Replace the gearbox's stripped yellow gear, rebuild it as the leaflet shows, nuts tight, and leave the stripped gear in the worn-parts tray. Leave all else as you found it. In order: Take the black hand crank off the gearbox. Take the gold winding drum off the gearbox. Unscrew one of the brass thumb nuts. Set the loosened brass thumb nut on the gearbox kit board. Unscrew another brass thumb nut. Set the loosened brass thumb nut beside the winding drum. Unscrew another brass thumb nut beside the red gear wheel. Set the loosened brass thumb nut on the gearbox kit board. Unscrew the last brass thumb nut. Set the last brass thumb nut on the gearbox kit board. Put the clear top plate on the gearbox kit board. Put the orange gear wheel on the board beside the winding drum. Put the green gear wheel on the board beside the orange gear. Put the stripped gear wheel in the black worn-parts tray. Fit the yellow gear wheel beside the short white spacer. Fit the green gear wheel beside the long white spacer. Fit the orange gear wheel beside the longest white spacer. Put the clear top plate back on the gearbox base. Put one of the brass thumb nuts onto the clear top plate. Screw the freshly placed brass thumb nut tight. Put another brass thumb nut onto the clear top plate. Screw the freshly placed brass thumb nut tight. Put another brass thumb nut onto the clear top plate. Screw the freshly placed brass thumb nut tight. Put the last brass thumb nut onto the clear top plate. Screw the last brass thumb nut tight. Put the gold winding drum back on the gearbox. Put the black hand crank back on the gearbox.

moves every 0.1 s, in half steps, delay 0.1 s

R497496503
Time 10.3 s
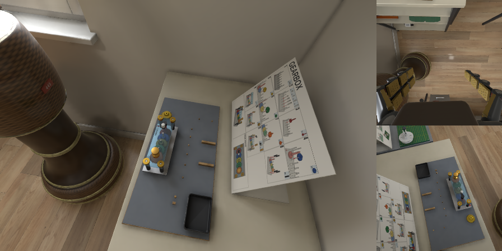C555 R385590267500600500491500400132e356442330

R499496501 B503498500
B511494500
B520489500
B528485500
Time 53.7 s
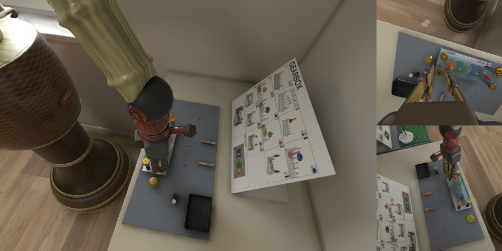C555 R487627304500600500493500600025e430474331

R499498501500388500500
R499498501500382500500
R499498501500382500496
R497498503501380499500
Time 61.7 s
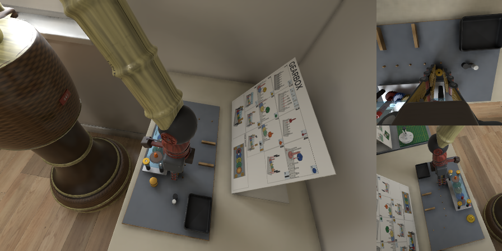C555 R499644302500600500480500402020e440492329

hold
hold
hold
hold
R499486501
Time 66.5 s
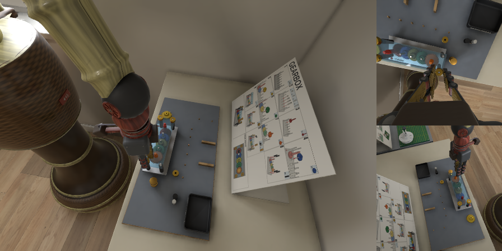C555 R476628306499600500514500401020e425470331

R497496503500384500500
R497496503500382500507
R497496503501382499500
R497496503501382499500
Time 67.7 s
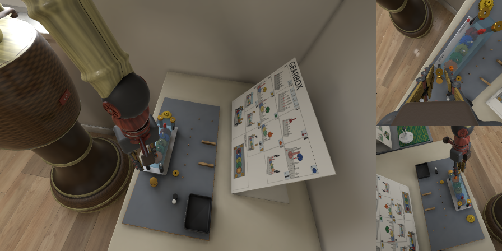C555 R476628306499600500596500527028e425470332

R497496503500618500500
R499496501500618500500
R499496501499616501500
R499496501499616501489
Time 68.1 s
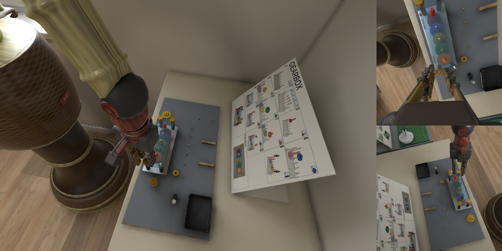C555 R476628306500600500582500442028e425470332

R499496501500618500500
R499496501500602500500
R499498501500518500500
R499498501500430500500
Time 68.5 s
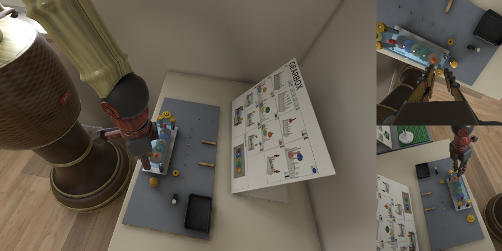C555 R476628306500600500521500402022e425470331

R497498503500390500500
R497498503500382500500
R497498503500382500496
R497498503501384499500
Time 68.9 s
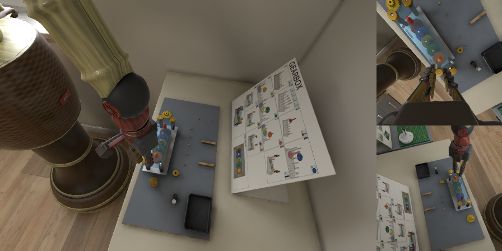C555 R476628306500600500585500447021e425470332

R497498503501384499500
R499498501500382500515
R499498501500382500508
R499498501500398500500
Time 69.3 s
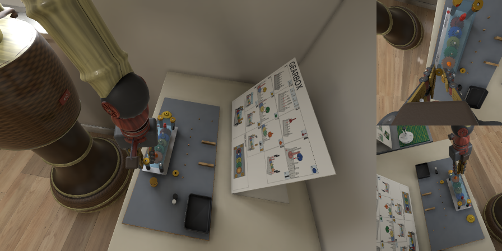C555 R476628306500600500595500532021e425470332

R499498501499480499500
R499498501499570499500
R499496501500610500500
R499494501500618500500
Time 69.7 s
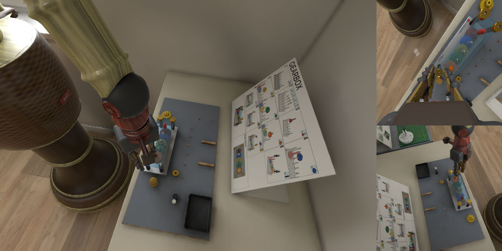C555 R476628306500600500596500527029e425470332

R499496501499618501500
R499496501499618501500
R499496501499616499500
R499496501499616499489
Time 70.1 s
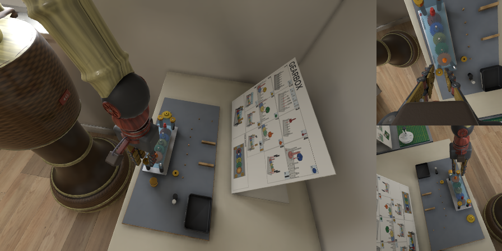C555 R476628306500600500582500442029e425470332

R497496503500618500500
R499496501499602501500
R499496501500518500500
R499498501500430500500
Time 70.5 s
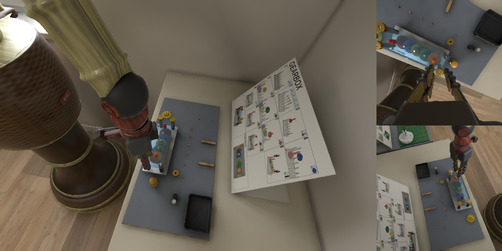C555 R476628306500600500521500402029e425470332

R499498501500392500500
R499496501500384500500
R497496503501382499500
R499496501501382499496
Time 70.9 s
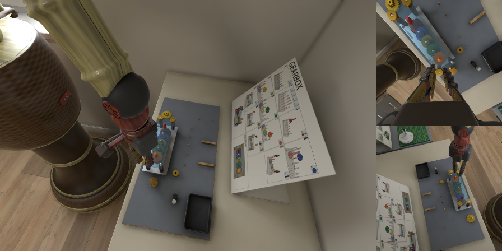C555 R476628306500600500585500447021e425470332

R499496501500382500500
R499496501500382500515
R499496501500382500508
R499496501500400500500
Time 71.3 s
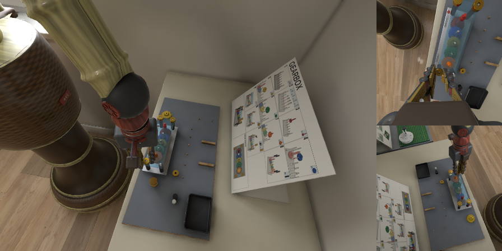C555 R476628306500600500595500532020e425470332

R499496501499482499500
R499496501499568499500
R497496503500610500500
R497496503500618500500
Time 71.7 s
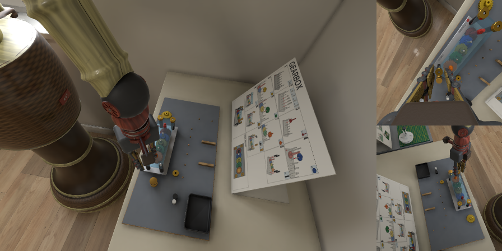C555 R476628306500600500596500527029e424470332

R499498501499618501500
R499498501499618501500
R499496501500616500500
R499496501499616499489
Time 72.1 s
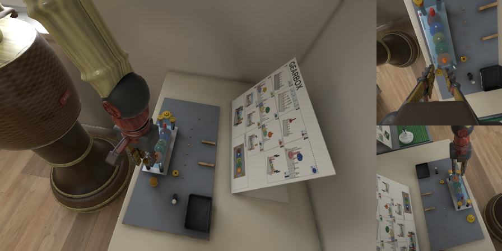C555 R476628306500600500582500442028e425470332

R496496501499618501500
R497496503500602500500
R499496501500518500500
R499498501500430500500
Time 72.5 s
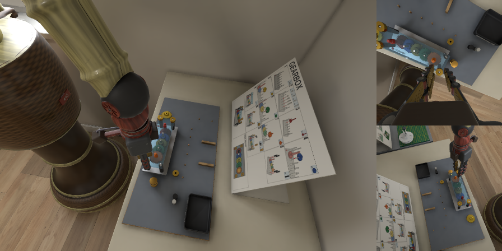C555 R476628306500600500521500402027e424470332

R499498501500390500500
R499498501500384500500
R497498503501382499500
R497496503501382499496
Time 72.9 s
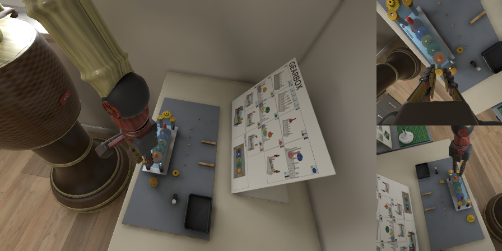C555 R476628306500600500585500447021e424470332

R497498503500382500500
R497498503500382500515
R497498503500384500508
R497498503500400500500
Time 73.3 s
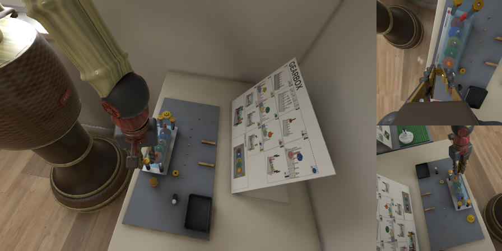C555 R476628306500600500595500532021e425470332

R499498501500480500500
R499498501500568500500
R499496501499610499500
R499494501499618499500
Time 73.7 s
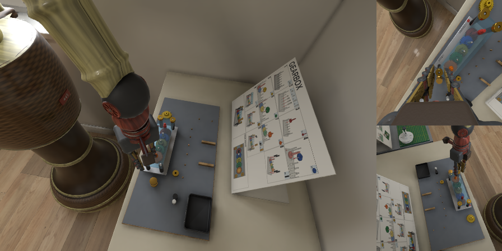C555 R476628306500600500596500527029e424470332

R499494501500618500500
R499496501499618501500
R499498501499618501500
R499498501500616500489
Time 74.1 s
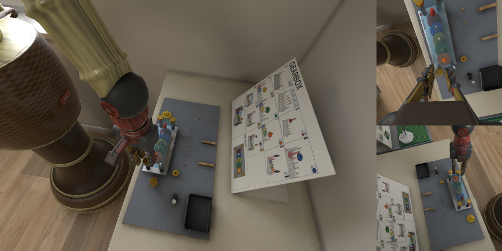C555 R476628306500600500582500442029e425470332

R499496501500616500500
R499496501500610500500
R499496501500568500500
R499496501500524500500
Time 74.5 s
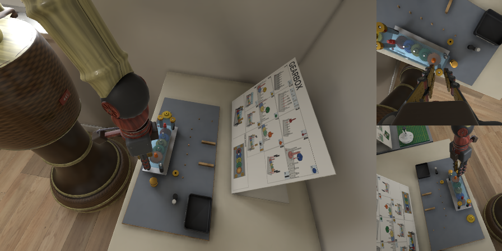C555 R476628306500600500514500401021e424470332

hold
hold
R497496503500500500496
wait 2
R497496503500450500500
R497496503500400500500
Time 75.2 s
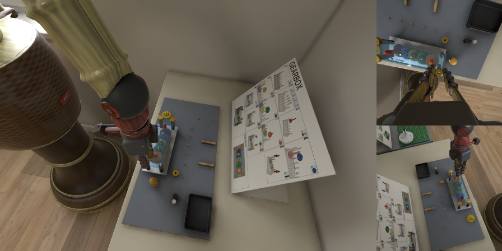C555 R476628306500600500514500401021e424470332

R497496503500384500500
R497496503500384500500
R497496503500382500500
R499496501501382499500
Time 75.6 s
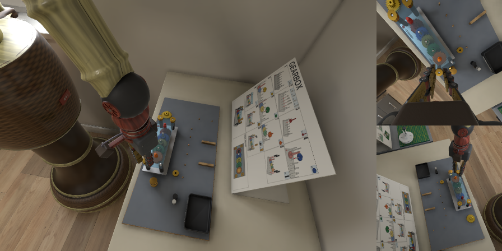C555 R476628306500600500585500447021e424470332

R499496501501384499500
R499496501500384500515
R499496501499382499508
R499496501499398499500
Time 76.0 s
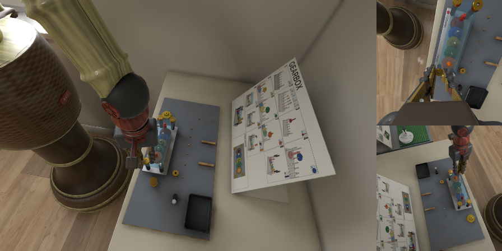C555 R476628306499600500595500532021e424470332

R499496501500480500500
R499496501500570500500
R499496501500610500500
R499496501500618500500
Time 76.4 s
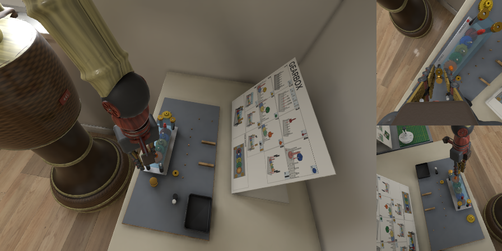C555 R476628306500600500596500527029e424470332

R499496501497618500500
R499498501497618500500
R497498503500616500500
R497496503500616500489
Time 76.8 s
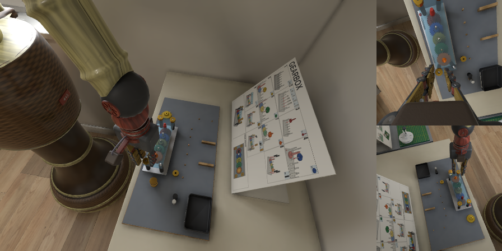C555 R476628306500600500582500442029e424470332

R499496501500618500500
R499496501500602500500
R497496500500518500500
R499496501500430500500
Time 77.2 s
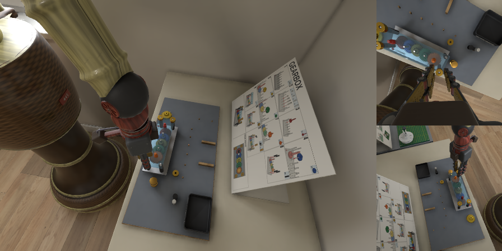C555 R476628306500600500521500402022e424470332

R499496501500390500500
R499496501500382500500
R499496501500382500496
R499496501500384500500
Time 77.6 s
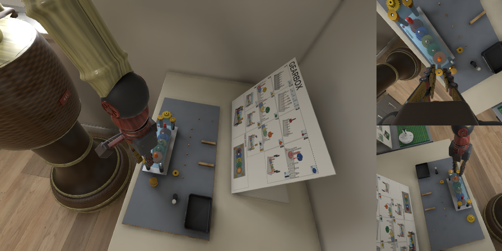C555 R476628306500600500585500447021e424470332

R499496501500384500500
R499496501501382499515
R499496501501382499508
R499496501500398500500
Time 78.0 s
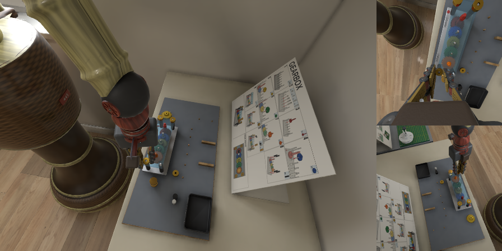C555 R476627306500600500595500532020e424470332

R499496501500480500500
R497498503500570500500
R497498503497610500500
R499496501497618500500
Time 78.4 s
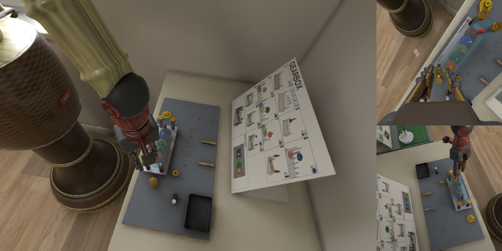C555 R476628306500600500596500527029e424470332

R499496501500618500500
R497496503500618500500
R499496501500618500500
R499496501499616501489
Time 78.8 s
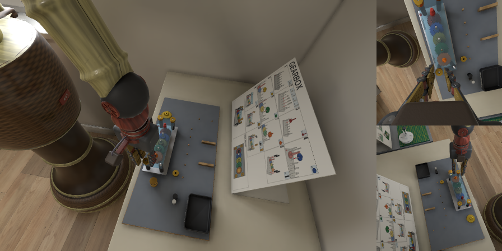C555 R476627306500600500582500442029e424470332

R499498501499616501500
R499498501500602500500
R497496503500520500500
R497496503500430500500
